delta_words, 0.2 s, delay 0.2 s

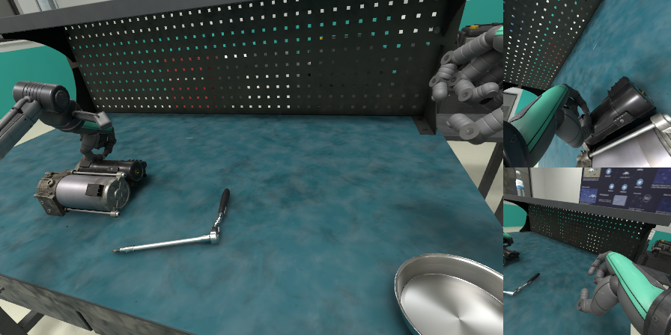R 196 120 281, -51 78 36, 9 -36 93, 17, tips 17 25 107, 17 70 108, 6 44 74, -10 40 66, -21 39 60. L -410 283 588, -30 95 8, -21 1 -98, 0, tips 18 -37 106, 19 -55 108, 6 -44 64, -10 -42 57, -22 -41 52. Head 19 13. Camera 1160, -5 51 86, 99 10 0

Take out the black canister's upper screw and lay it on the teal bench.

R right 0 open 1t500500500i500500500m500500500r500500500l500500500 L right 5 down 1 near 3 tipnear 12 tipleft 3t501496498i501504497m500499500r500500500l500500500 E500500
